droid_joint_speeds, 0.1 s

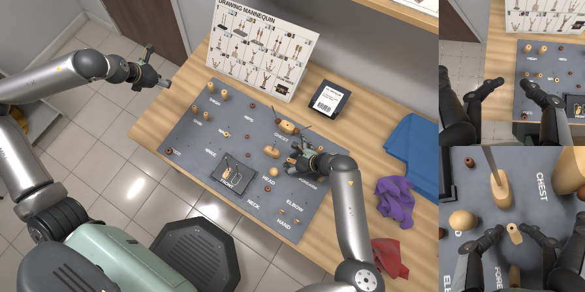R joints 87 38 -101 73 -56 24 135, 644 -162 32, 5 50 -86, 100 -9 1, 26, tips 0 -23 145, 23 102 129, 0 20 147, -23 103 129. L joints 138 61 -123 113 -70 1 -131, 590 348 262, 50 -1 -87, -1 -100 0, 27, tips 0 23 145, 23 -102 129, 0 -21 147, -23 -102 129. Torso joints 651. Base. Camera 304 -163 1049, 22 25 -94, 55 -83 -9

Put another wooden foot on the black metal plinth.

[0.00, 0.00, 0.00, 0.00, 0.00, 0.00, 0.00, 0.86, 0.000, 0.013, 0.000, 0.000, 0.000, 0.000, 0.000, -0.020, 0.000, 0.000, 0.000, 0.000, 0.00, 0.00, 0.00, 0.00, 0.00, 0.00, 0.00, 0.78, 0.000, 0.000, 0.000, 0.000, 0.000, 0.000, 0.000, 0.000, 0.000, 0.000, 0.000, 0.000, 0.000, 0.000, 0.000, 0.00]
